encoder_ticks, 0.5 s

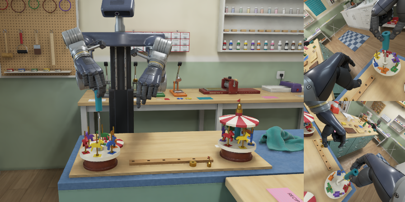R joints -10 76 12 50 10 -93 -21, 684 -74 289, -3 12 -99, 87 50 4, 14, tips 16 32 124, 24 59 125, 6 63 125, -10 43 56, -22 41 51. L joints -6 73 3 49 15 -87 -9, 696 83 254, -6 -17 -98, -94 34 0, 30, tips 15 -15 124, 15 -78 125, 6 -44 75, -9 -40 66, -21 -39 59. Torso joints 632. Base. Camera 1675 20 470, -97 10 -21, 10 99 1
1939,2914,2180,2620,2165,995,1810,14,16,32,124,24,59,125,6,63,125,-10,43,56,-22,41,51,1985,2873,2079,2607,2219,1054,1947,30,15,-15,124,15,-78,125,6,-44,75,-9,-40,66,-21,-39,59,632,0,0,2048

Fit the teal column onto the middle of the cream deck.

1938,2892,2179,2635,2164,999,1806,0,15,48,119,21,51,122,6,55,122,-10,43,56,-21,41,51,1985,2872,2079,2612,2219,1052,1948,30,15,-16,124,15,-77,125,6,-43,75,-10,-40,66,-21,-39,59,632,0,0,2048
